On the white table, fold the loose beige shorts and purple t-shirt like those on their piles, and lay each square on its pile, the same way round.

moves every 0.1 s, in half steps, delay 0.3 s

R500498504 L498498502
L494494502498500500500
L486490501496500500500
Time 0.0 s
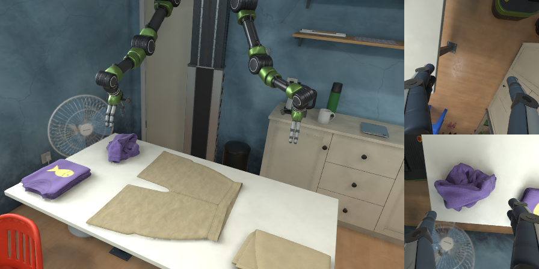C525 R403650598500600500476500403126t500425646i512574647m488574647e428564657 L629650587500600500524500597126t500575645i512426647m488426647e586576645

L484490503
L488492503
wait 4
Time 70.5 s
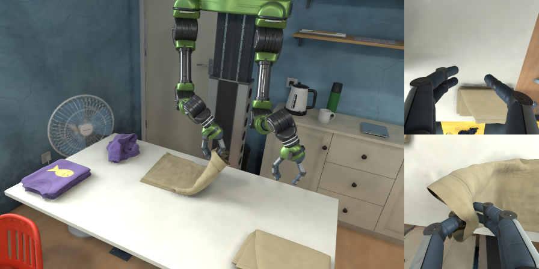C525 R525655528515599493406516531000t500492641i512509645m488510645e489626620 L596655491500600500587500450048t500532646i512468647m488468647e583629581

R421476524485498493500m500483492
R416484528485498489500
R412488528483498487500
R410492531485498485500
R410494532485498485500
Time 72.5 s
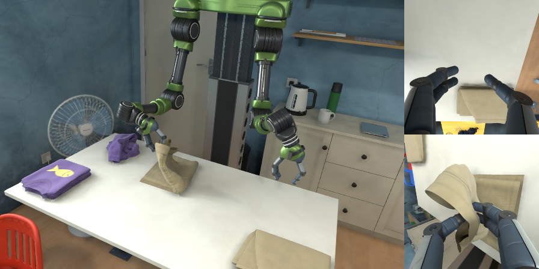C525 R463663548552580471420557517000t500492641i512508645m488509645e469631638 L596654491500600500587500450048t500532646i512468647m488468647e583629581

R481524509
R488514507
hold
hold
hold
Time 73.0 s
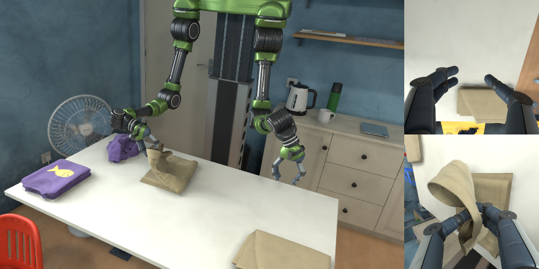C525 R457670549556578471423561517000t500492641i512508645m488509645e466630636 L596654491500600500587500450048t500532646i512468647m488468647e583629581

hold
hold
R500498502500500498500
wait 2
R496502502500500498500
R492506505498502496500
R486512507495504492500
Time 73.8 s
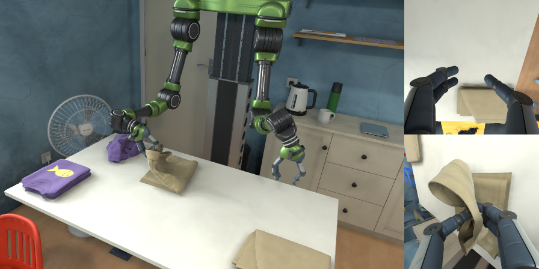C525 R457670549556578472423562517000t500492641i512508645m488509645e466630636 L596654491500600500587500450048t500532646i512468647m488468647e583629581

R480518507495506490500
R477528510493506486500
R473536510493508484500
R473544512491508483500m500483492
R473546510491510481500
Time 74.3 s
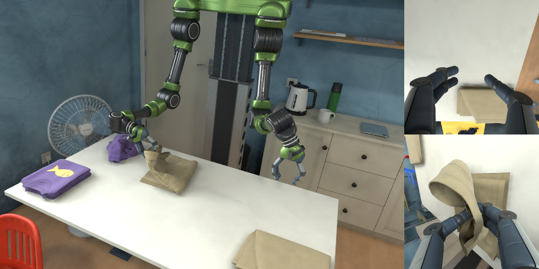C525 R455672550559575469426565517000t500492641i512508645m488509645e464630636 L596654491500600500587500450048t500532646i512468647m488468647e583629581

R473550510491510481500
R475554510493510482500
R477552510493508484500
R480548507493506486500
R484538505495506488500
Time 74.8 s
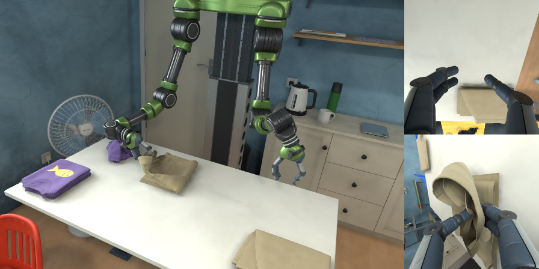C525 R450681551566565461436575517000t500492641i512508645m488509645e458627633 L596654491500600500587500450048t500532646i512468647m488468647e583629581

R490530505495504492500
hold
hold
hold
hold
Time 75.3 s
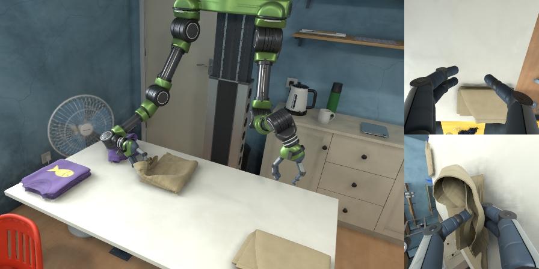C525 R446690552569557455444581517000t500492641i512508645m488509645e450623628 L596654491500600500587500450048t500532646i512468647m488468647e583629581

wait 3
R502500502
hold
hold
R502498502
hold
hold
